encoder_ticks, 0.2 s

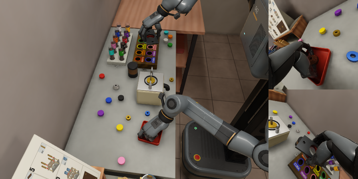R joints 53 82 -65 131 50 -53 56, 540 -172 1016, 1 0 -100, 94 33 1, 52, tips 17 9 124, 26 78 125, 6 77 125, -14 43 57. L joints 0 42 -36 112 -4 -80 87, 483 280 803, 0 -1 -100, -76 -65 1, 17, tips 16 -23 108, 26 -68 109, 6 -45 64, -14 -43 56. Torso joints 702. Base. Camera 472 717 1642, 12 -64 -76, -99 -16 -2
2654,2981,1313,3541,2619,1446,2683,52,17,9,124,26,78,125,6,77,125,-14,43,57,2047,2526,1634,3319,2004,1135,3035,17,16,-23,108,26,-68,109,6,-45,64,-14,-43,56,702,0,0,2048

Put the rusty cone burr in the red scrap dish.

2656,2980,1313,3539,2622,1445,2681,37,19,30,121,26,68,124,6,67,122,-13,43,57,2049,2523,1631,3309,2004,1141,3036,3,18,-28,107,25,-62,107,6,-45,63,-13,-43,57,702,0,0,2048
